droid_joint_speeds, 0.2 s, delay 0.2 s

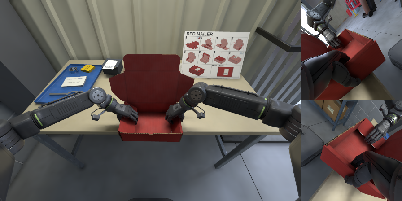R joints 74 45 -90 101 92 -59 -39, 472 -122 816, 2 -18 -98, 0 98 -18, 23, tips 13 21 103, 17 56 104, 3 58 104, -10 59 101, -23 61 92. L joints 61 47 -76 95 106 -57 -60, 473 112 811, -1 -10 -100, 6 99 -10, 50, tips 13 -13 105, 17 -79 105, 3 -72 105, -11 -77 102, -23 -78 91. Torso joints 667. Base. Head 0 47. Camera 132 -1 1337, 68 0 -73, 0 -100 0

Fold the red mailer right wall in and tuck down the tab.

[-0.19, 0.12, 0.16, -0.09, 0.34, 0.14, -0.42, 0.92, -0.001, 0.007, -0.003, -0.002, -0.010, -0.003, 0.000, -0.005, -0.001, 0.000, -0.005, 0.000, 0.000, 0.000, 0.000, 0.00, -0.01, 0.00, -0.01, 0.00, 0.00, 0.00, 0.57, 0.000, 0.000, 0.000, 0.000, 0.000, 0.000, 0.000, 0.000, 0.000, 0.000, 0.000, 0.000, 0.000, 0.000, 0.000, -0.001, 0.000, 0.000, 0.00, 0.00, 0.00]
